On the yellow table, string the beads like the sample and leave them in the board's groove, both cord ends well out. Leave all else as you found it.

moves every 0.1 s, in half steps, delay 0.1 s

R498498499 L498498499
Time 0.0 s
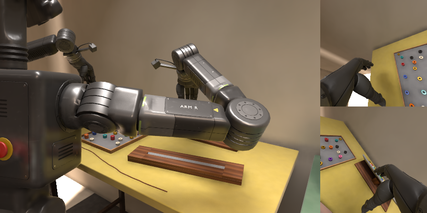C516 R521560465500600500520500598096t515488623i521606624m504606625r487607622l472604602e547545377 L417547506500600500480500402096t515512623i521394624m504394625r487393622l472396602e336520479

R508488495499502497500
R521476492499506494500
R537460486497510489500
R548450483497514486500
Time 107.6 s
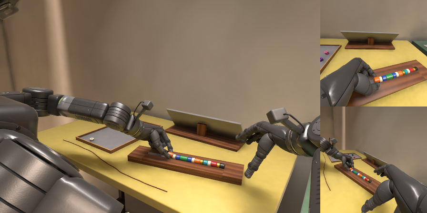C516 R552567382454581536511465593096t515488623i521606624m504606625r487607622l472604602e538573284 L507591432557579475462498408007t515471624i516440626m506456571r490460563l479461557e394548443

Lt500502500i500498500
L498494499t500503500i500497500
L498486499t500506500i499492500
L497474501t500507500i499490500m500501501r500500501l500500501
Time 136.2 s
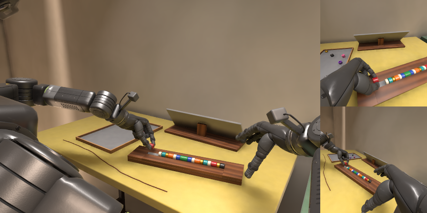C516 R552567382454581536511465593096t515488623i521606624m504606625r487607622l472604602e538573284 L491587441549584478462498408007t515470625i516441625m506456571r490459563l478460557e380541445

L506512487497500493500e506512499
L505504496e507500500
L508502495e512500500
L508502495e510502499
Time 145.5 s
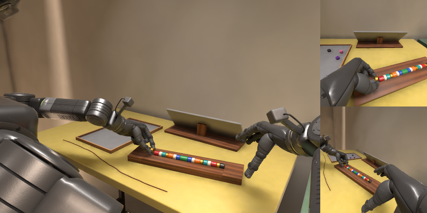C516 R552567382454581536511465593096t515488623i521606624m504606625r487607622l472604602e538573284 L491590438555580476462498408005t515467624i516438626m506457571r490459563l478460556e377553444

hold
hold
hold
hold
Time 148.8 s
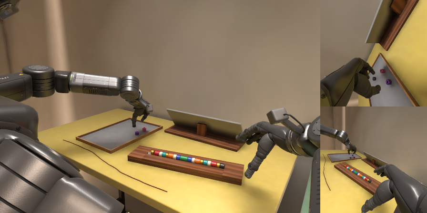C516 R552567382454581536511465593096t515488623i521606624m504606625r487607622l472604602e538573284 L474583496465586537435505425022t515479624i515427626m506457574r490460566l479461559e397531443

L474518583531512541500
L478528569525510535500
L482536550520508524500
L489534533514506516500
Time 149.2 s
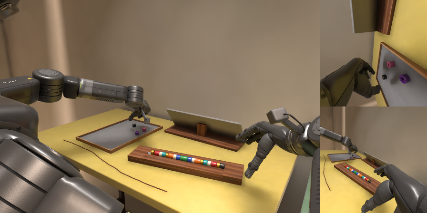C516 R552567382454581536511465593096t515488623i521606624m504606625r487607622l472604602e538573284 L469586512447566554429501430022t515479624i515427626m506457574r490460566l479461559e405534441

L493524515
L495510504
hold
L498500499
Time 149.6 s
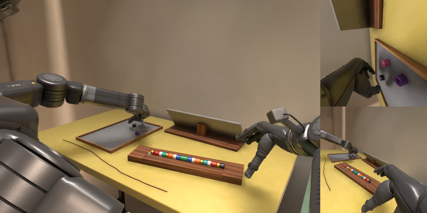C516 R552567382454581536511465593096t515488623i521606624m504606625r487607622l472604602e538573284 L468591515445560558427500432022t515479624i515427626m506457574r490460566l479461559e407538440

Le507496497
hold
hold
hold
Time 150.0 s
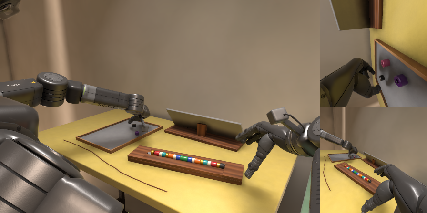C516 R552567382454581536511465593096t515488623i521606624m504606625r487607622l472604602e538573284 L468591515446560558427500432022t515479624i515427626m506457574r490460566l479461559e407537440

hold
L497512498t500497500i500505499
L497526498t500495500i500507500
L497530498t500495500i500506500
L497518501t500495500i500506500
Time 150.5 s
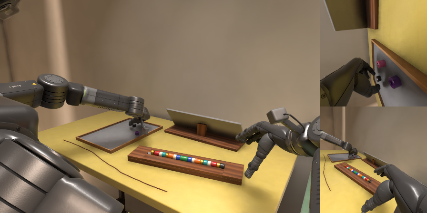C516 R552567382454581536511465593096t515488623i521606624m504606625r487607622l472604602e538573284 L468594515446561558427500432016t515475624i515432626m506457574r490460566l479461559e408539439

L497508501t500496500i500507500
L498502499t500496500i500506500
Lt500496500i501507500
Lt500495500i501507500
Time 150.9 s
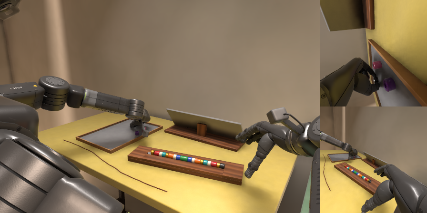C516 R552567382454581536511465593096t515488623i521606624m504606625r487607622l472604602e538573284 L468596515446561558427500432008t515471625i515439626m506457574r490460566l479461559e408540439

Lt500498500i500504499
L496496500t501497499i501505498m500500499r500500498l500500499
L496482500m500500498l500500498
L497462498m500500497r500500497
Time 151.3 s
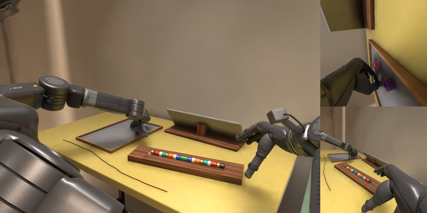C516 R552567382454581536511465593096t515488623i521606624m504606625r487607622l472604602e538573284 L468596515446561558427500432006t515470625i516442626m506457573r490460565l479461559e408540439

L499440490498498496500i500503499l500499498
L502432478492498490500
L507446455483494478500e473460509
L510466435476490466500e466468509
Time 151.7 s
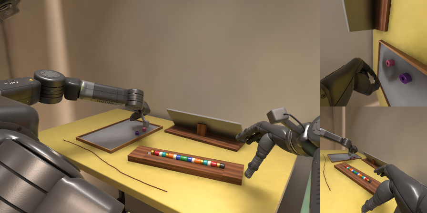C516 R552567382454581536511465593096t515488623i521606624m504606625r487607622l472604602e538573284 L469585512448565555428501431006t515471625i516442626m506457571r490460563l478460557e405535440

L514482417470488458500
L516488406464486452500
L517492402464486449500
L517494402462486448500
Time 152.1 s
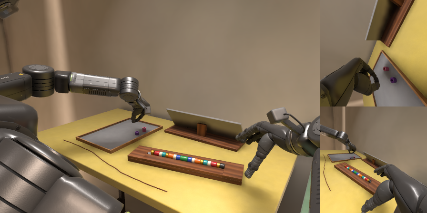C516 R552567382454581536511465593096t515488623i521606624m504606625r487607622l472604602e538573284 L473583495467587536435507424006t515470625i516442626m506457571r490460563l478460557e397530443

L518496400462486448500e451512510
L516498399462486448500e452516508
L516498399462486448500
L515500401461486449500
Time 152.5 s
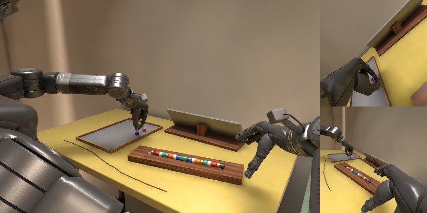C516 R552567382454581536511465593096t515488623i521606624m504606625r487607622l472604602e538573284 L478583477495599514444509418006t515470625i516442626m506457571r490460563l478460557e386533445

L515502401461486449500
L518506400462486448500
L518516403464486452500e468550499
L519528410467488455500e477554495
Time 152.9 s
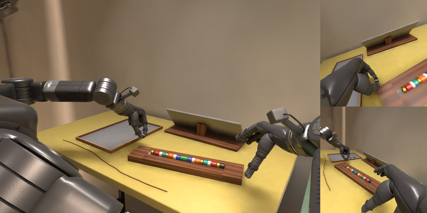C516 R552567382454581536511465593096t515488623i521606624m504606625r487607622l472604602e538573284 L483583454534593488456504410006t515470625i516442626m506457571r490460563l478460557e377541445

L517532428473490464500e485552493
L516532449481494474500
L509522470490496486500
L504512486
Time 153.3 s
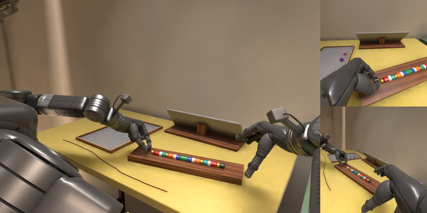C516 R552567382454581536511465593096t515488623i521606624m504606625r487607622l472604602e538573284 L487589441553581477461499408006t515470625i516442626m506457571r490460563l478460557e374550444

L502504497
L503504499
hold
L501500498
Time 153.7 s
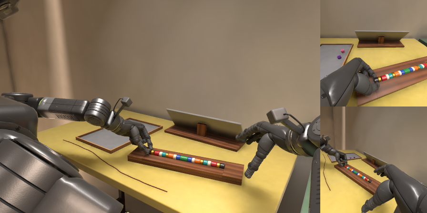C516 R552567382454581536511465593096t515488623i521606624m504606625r487607622l472604602e538573284 L489591439555580475462497407006t515470625i516442626m506457571r490460563l478460557e375553444

hold
hold
hold
L499498502
L498498503
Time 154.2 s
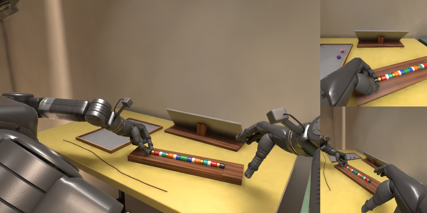C516 R552567382454581536511465593096t515488623i521606624m504606625r487607622l472604602e538573284 L489591439555580475462498407006t515470625i516442626m506457571r490460563l478460557e375553444

hold
hold
hold
L500496500502500504500t500497499i501502499
L500496500503500507500t500499500i500501500
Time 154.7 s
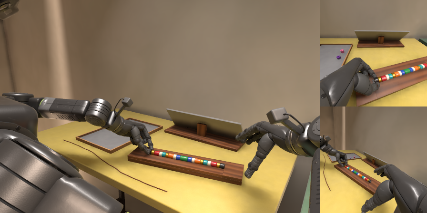C516 R552567382454581536511465593096t515488623i521606624m504606625r487607622l472604602e538573284 L489591439555580475462498408006t515470625i516442626m506457571r490460563l478460557e375553444

Lt500501500i500499500
Lt500502500
Lt500502500i499498500
L497496498t500502500i499497500
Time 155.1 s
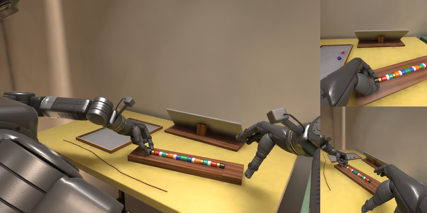C516 R552567382454581536511465593096t515488623i521606624m504606625r487607622l472604602e538573284 L489591439552582476462498407008t515472625i516441626m506457571r490460563l478460557e377552444

L497486498502500501500t500505500i499492500m500500501r500500501l500500501
L497474501502500504500t500509500i499488500m500500502r500500502
L494466501505502510500t500506500i500490500m500500502l501501502
L492466502510502518500t500501500m500500502r500500502l501501502
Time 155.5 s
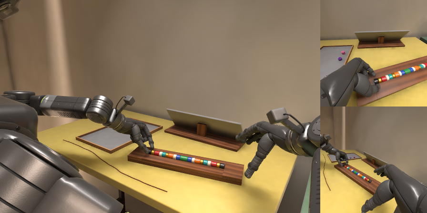C516 R552567382454581536511465593096t515488623i521606624m504606625r487607622l472604602e538573284 L489589439551583477462498407018t515477625i515433626m506457572r490460564l478460557e377551444

L492464502513500525500
L491466504514500527500e536452503
L492468502513500525500e532454501
L492474502512500522500
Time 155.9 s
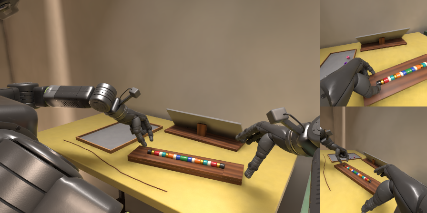C516 R552567382454581536511465593096t515488623i521606624m504606625r487607622l472604602e538573284 L488583440538591483462499408022t515479625i515427626m506457574r490460566l479461559e382543445

L493482500
hold
hold
L498498499500500500500
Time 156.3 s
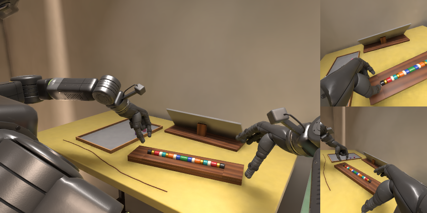C516 R552567382454581536511465593096t515488623i521606624m504606625r487607622l472604602e538573284 L486580441529595488462500408022t515479625i515427626m506457574r490460566l479461559e386538445

L498498499
Lt500501500i500499500
Lt500508501i499491501
Lt500520501i499479501
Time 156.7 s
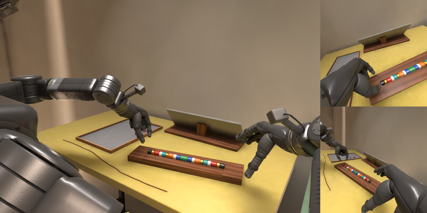C516 R552567382454581536511465593096t515488623i521606624m504606625r487607622l472604602e538573284 L486580441529595488462500408022t515479625i515427626m506457574r490460566l479461559e386538445

Lt500528499i500473498
Lt500524497i501478496
Lt500514497
hold
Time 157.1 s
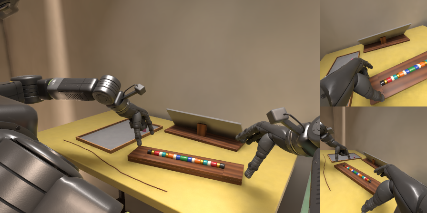C516 R552567382454581536511465593096t515488623i521606624m504606625r487607622l472604602e538573284 L486580441529595488462500408063t515506625i515399625m506457574r490460566l479461559e386538445

Li500499500
hold
hold
hold
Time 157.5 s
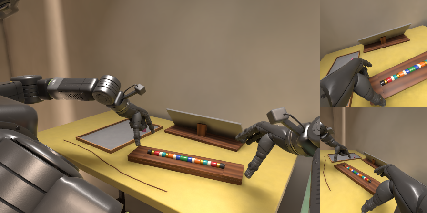C516 R552567382454581536511465593096t515488623i521606624m504606625r487607622l472604602e538573284 L486580441529595488462500408072t515512623i515394623m506457574r490460566l479461559e386538445

L494504501t500490502i500505502
L488510504502500501500t500485501i500511502
L469516511502502504500t500485498i500511501
L447516521501504506500t500489493i500511497
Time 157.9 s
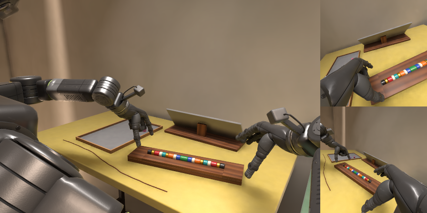C516 R552567382454581536511465593096t515488623i521606624m504606625r487607622l472604602e538573284 L485581441528595489462501408055t515500624i515403626m506457574r490460566l479461559e385539445

L418512533503504507500t500490487i500511491
L395506543505506508500t501490486i501513484e400492498
L383500547505508510500t501489489i501511486e388486491
L379498549507508511500t502488495i501510492e384486481
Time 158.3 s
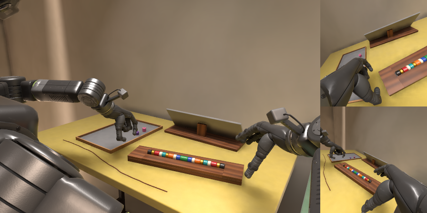C516 R552567382454581536511465593096t515488623i521606624m504606625r487607622l472604602e538573284 L468584448523597490459501409031t516485610i516421612m506457574r490460566l479461559e371539445

L376496550506508513500t501487498i501510498
L375498552506506513500t501490499i501510499
L375498552504506512500i501505500
L376500550505508510500i501505500
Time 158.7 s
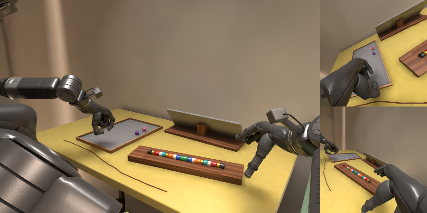C516 R552567382454581536511465593096t515488623i521606624m504606625r487607622l472604602e538573284 L444584458515599493454501411011t517471606i517433608m506457574r490460566l479461559e348537440

L379500549507508511500t500503500
L378506551507508511500t500501500
L382526549506506513500t500502500
L386550546505506510500t500500499i500502499m500500499r500500499l500500499
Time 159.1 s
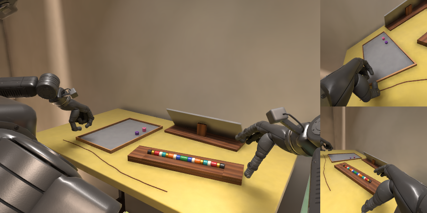C516 R552567382454581536511465593096t515488623i521606624m504606625r487607622l472604602e538573284 L419585469507600497449501414009t517471606i518437608m506457574r490460566l479461559e328537430

L406564538504506509500t500498500i499500500m500500501r500500501l500500501
L428562528505504508500t500499500i500501500m499500500r500500499l501500500
L457544516t500499500i500501500m500500499l501500499
L479524508t500499500i500499500m500500501r500500501l501500500
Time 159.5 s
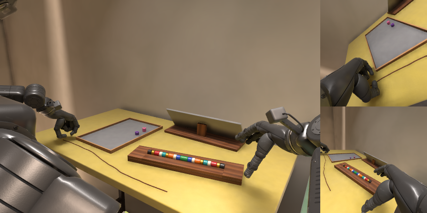C516 R552567382454581536511466593096t515488623i521606624m504606625r487607622l472604602e538573284 L402597476501600500446500416008t517470606i518437608m506457574r490460565l479461559e318537421

L494506501i500499500m500500501r500500501l500500501
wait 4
L501496498
hold
hold
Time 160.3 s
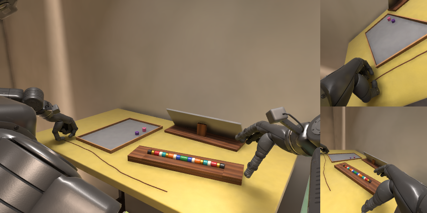C516 R552567382454581536511465593096t515488623i521606624m504606625r487607622l472604602e538573284 L400599477500600500446500416007t517469606i518437608m506457574r490460566l479461560e317538420

hold
L501506498
L501514498500502500500
L499514497
L498508499
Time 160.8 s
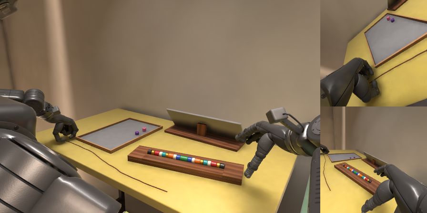C516 R552567382454581536511466593096t515488623i521606624m504606625r487607622l472604602e538573284 L401601477500600500446500416007t517469606i518437608m506457574r490460566l479461560e318538421

L498504499
hold
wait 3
L499498497500496500500t500495500i500504500
L499500497500492500500
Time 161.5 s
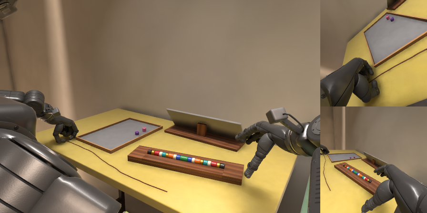C516 R552567382454581536511466593096t515488623i521606624m504606625r487607622l472604602e538573284 L400602477500600500446500416007t517469606i518437607m506457574r490460566l479461560e318538421

L499500497500496500500i500504500
L499500497500504500500i500504500
L498498499500506500500i500504501
Lt500499500i500504501
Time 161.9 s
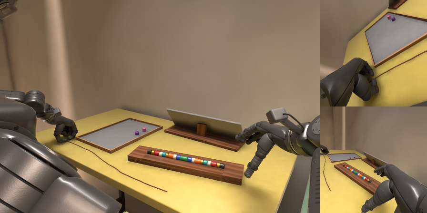C516 R552567382454581536511465593096t515488623i521606624m504606625r487607622l472604602e538573284 L401602477501600500447500415000t517464606i518441607m506457574r490460566l479461560e318538421

L497500498t500498500i500504500
Lt500497500i501505500
Lt500497500i501505500
L498500499t500497500i500504500
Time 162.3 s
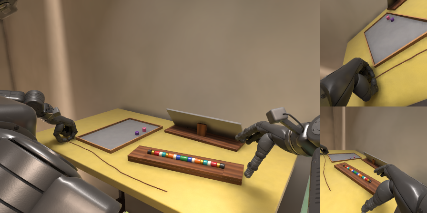C516 R552567382454581536511465593096t515488623i521606624m504606625r487607622l472604602e538573284 L401601477501600500446500416000t517462606i519446608m506457574r490460566l479461560e318538421

L493496503t500496500i500504499
L486492508t500496500i500504499
L474490519t500499499i500502499
L462488526t501497497i501505497m500500498r500500498l500500498
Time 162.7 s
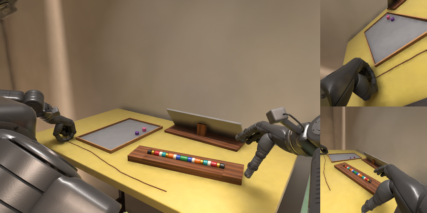C516 R552567382454581536511465593096t515488623i521606624m504606625r487607622l472604602e538573284 L399601477500600500446500416000t517461607i519448609m506457574r490460566l479461560e317538420

L450488535m500500497r500500497
L441492541m500500497r500500497l501500497
L436496545m500500497r500500497
L432498547m500500497r500500497l501499498
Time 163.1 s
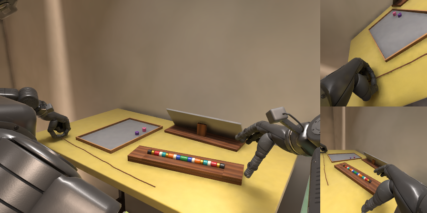C516 R552567382454581536511465593096t515488623i521606624m504606625r487607622l472604602e538573284 L391600484500600500446500416000t518462607i519449608m506457571r490460563l479461557e315537417

L430496548m500500497l500499498
L430496548m500500497r500499498
L429496550m500499498l500499498
L432498547
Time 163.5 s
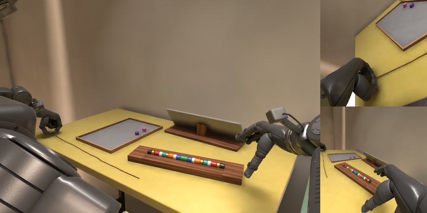C516 R552567382454581536511466593096t515488623i521606624m504606625r487607622l472604602e538573284 L377599494501600500446500416000t518462607i519449608m506457568r490460560l479460555e313536415

L432498547r500499499
L437498543502500501500
L445496539
L458496530
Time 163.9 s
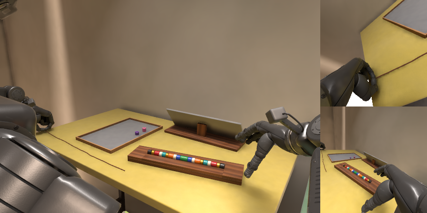C516 R552567382454581536511465593096t515488623i521606624m504606625r487607622l472604602e538573284 L364600503501600500446500416000t518462607i519449608m506456567r490459559l479459553e314537416

L476496516
L491498504
hold
hold
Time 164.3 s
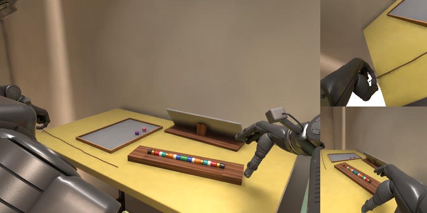C516 R552567382454581536511466593096t515488623i521606624m504606625r487607622l472604602e538573284 L358600507500600500446500416000t518462607i519449608m506456567r490458559l479459553e315537417

hold
L499496497500496500500
L499496497500492500500t500498499i500500499m500500502r500500501l500500501
L501496498500498500500t500504499i499493499m500501505r500500502l500500503
L501498498500504500500t500508501i499488500m500499504r500503504l500500504
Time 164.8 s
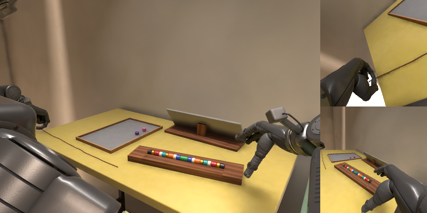C516 R552567382454582536511466593096t515488623i521606624m504606625r487607622l472604602e538573284 L358600507500600500448500414000t518462607i519449608m506456567r490458559l479459554e314537417

L501498498500506500500m500499504r500503504l500502505
L499494497t500504500m500500502r500501503
L502482497m500500502
L507468493m500501502r500499501
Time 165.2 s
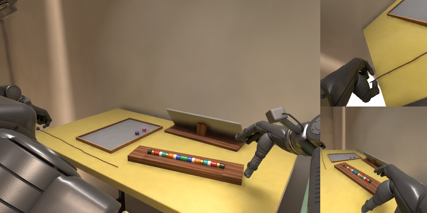C516 R552567382454581536511466593096t515488623i521606624m504606625r487607622l472604602e538573284 L358600507500600500446500416007t517469607i518438608m506456572r490461564l478461559e315537417

L522454481r500499501
L541446464r500499501
L565456446
L583474432
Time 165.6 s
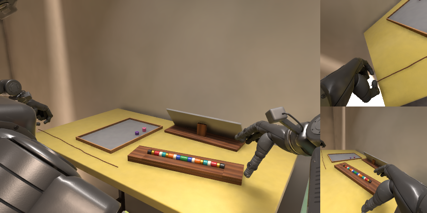C516 R552567382454582536511466593096t515488623i521606624m504606625r487607622l472604602e538573284 L362592504500600500446500416007t517469606i518437608m506457574r490460565l478461560e313536415

L594490422500502500500
L598496420
L599498418
L600498419
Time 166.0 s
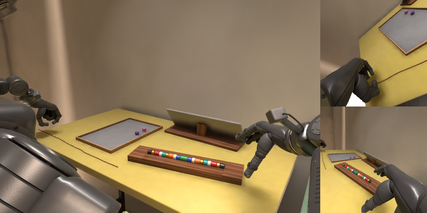C516 R552567382454581536511466593096t515488623i521606624m504606625r487607622l472604602e538573284 L377589492500600501446501416007t517469606i518437608m506457574r490460566l478461560e312535413

L600498419498502499500
L599498418
L598498420
L598496420
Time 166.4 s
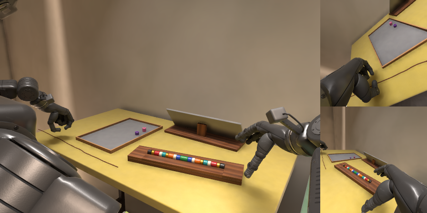C516 R552567382454581536511466593096t515488623i521606624m504606625r487607622l472604602e538573284 L399589474500600500445500417007t517469606i518437608m506457574r490460566l478461560e315537418

L598498420e559512553
L598498420500502500500
L598496420
L599498418
